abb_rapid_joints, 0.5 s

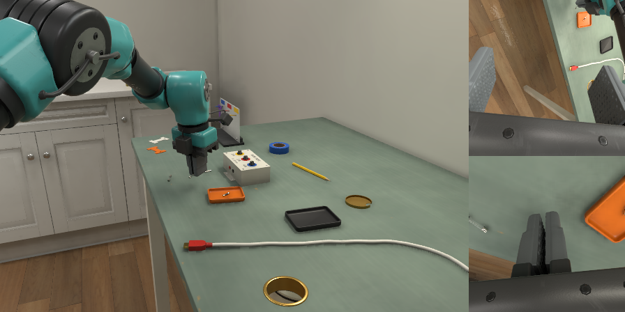R joints -26 62 64 -22 58 -151, 760 55 50, 10 3 -99, 15 -99 -2, 4. L joints -33 -14 139 -59 39 -72, 407 199 348, 67 -4 -74, 47 -75 47, 94. Camera 203 -594 394, 68 65 -35, 69 -73 -1
T_ROB_R: MoveAbsJ [-26.0,62.4,64.3,-22.3,58.0,-150.9], vmax, fine, tool0;
T_ROB_R: g_MoveTo 3.7;
T_ROB_L: MoveAbsJ [-32.9,-14.2,139.0,-59.0,39.4,-71.7], vmax, fine, tool0;
T_ROB_L: g_MoveTo 94.0;

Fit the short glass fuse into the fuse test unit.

T_ROB_R: MoveAbsJ [-23.7,55.5,76.9,-30.0,33.4,-153.2], vmax, fine, tool0;
T_ROB_R: g_MoveTo 0.0;
